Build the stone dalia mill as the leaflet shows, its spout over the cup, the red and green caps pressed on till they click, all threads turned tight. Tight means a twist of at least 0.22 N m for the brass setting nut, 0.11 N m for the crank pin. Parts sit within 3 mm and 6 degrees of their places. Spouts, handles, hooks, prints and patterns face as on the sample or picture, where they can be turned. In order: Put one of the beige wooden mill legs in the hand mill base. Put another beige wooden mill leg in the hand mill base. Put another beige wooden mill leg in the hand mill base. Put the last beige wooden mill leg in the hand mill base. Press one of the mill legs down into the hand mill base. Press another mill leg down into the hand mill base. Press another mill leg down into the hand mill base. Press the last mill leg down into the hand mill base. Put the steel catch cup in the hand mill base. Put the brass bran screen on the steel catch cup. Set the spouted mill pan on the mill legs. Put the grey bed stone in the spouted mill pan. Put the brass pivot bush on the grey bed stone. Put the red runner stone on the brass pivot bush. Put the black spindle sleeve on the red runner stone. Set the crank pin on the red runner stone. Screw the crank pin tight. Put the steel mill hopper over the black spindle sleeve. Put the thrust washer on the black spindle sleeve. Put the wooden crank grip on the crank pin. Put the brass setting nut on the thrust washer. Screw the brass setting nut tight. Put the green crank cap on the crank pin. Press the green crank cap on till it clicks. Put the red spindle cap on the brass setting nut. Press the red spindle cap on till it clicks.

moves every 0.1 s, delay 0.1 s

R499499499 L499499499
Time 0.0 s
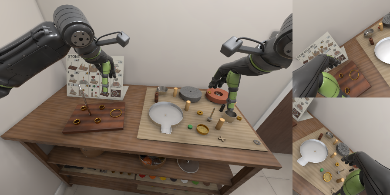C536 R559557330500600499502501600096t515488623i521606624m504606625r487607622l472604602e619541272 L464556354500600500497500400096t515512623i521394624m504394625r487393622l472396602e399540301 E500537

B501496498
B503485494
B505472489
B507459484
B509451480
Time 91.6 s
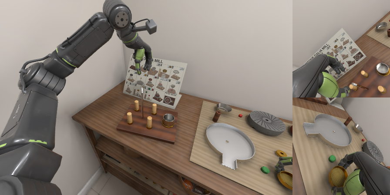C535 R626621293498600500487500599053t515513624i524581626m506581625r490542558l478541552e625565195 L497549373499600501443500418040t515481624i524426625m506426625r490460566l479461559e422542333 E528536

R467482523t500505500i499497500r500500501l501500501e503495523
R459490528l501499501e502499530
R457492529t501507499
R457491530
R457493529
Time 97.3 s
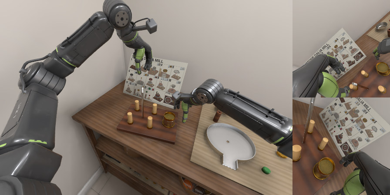C536 R543601357494600500487499599079t515500625i524594626m506593625r490542562l478540557e594561271 L497549373500600501443500418040t515481624i524426625m506426625r490460566l479461559e423542332 E528536

R542506474
R542507474r500499501
R539506477r500499501l501499501
R534505479
R524503485r500499501e513499482
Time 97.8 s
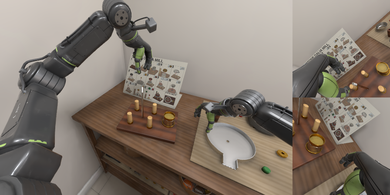C535 R567604343494600500487499599078t515500625i524594626m506593625r490541565l478540559e612564252 L497548373500600501443500418040t515481624i524426625m506426625r490460566l479461559e422542332 E528536

R514502490
R506500495
Rr500500501
hold
hold
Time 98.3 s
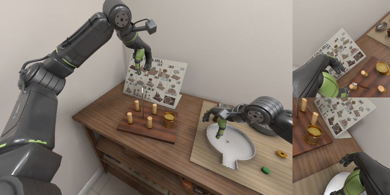C535 R572606340494600500487499599078t515501625i524594626m506593625r490540566l479539559e614565248 L497549373499600501443500418040t515481624i524426625m506426625r490460566l479461559e422542332 E528536

B500500499
B500500490
B500499473
B500499455
B501499444
B501499440
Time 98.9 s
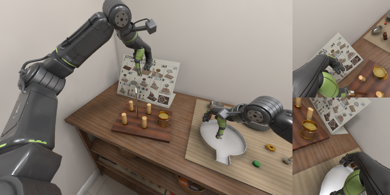C535 R572606340494600500487499599078t515501625i524594626m506593625r490540566l479539559e615564248 L497549373500600501443500418040t515481624i524426625m506426625r490460566l479461559e423542332 E528536

B500498443
B500498453
B500499470
B500500488
hold
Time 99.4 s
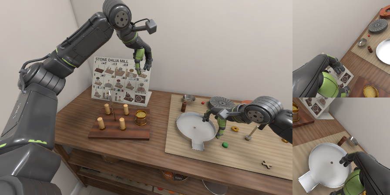C535 R572606340494600500487499599078t515501625i524594626m506593625r490540566l479539559e614564248 L497549373499600501443500418040t515481624i524426625m506426625r490460566l479461559e422542332 E528536

hold
hold
hold
hold
Lt506497501i500494500m500499500
